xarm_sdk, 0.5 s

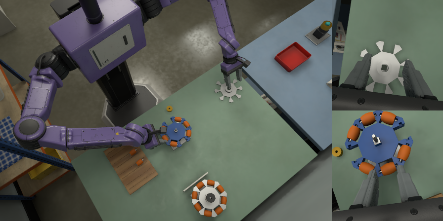R 518 -71 126, 15 47 -87, 95 -32 0, 35. L 527 393 105, 50 -7 -87, -14 -99 0, 57. Base. Camera 755 -202 1133, -30 21 -93, 64 76 -3
right.set_servo_cartesian([517.6, -71.1, 125.8, -179.7, -29.3, 71.3])
right.set_gripper_position(314)
left.set_servo_cartesian([526.6, 393.3, 104.7, 179.8, -30.1, -8.0])
left.set_gripper_position(515)
base.move(0.0, 0.0, 0.0)

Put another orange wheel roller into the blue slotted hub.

right.set_servo_cartesian([487.7, -157.4, 119.7, -179.6, -27.6, 25.0])
left.set_servo_cartesian([526.4, 392.8, 104.9, 179.8, -30.1, -8.1])
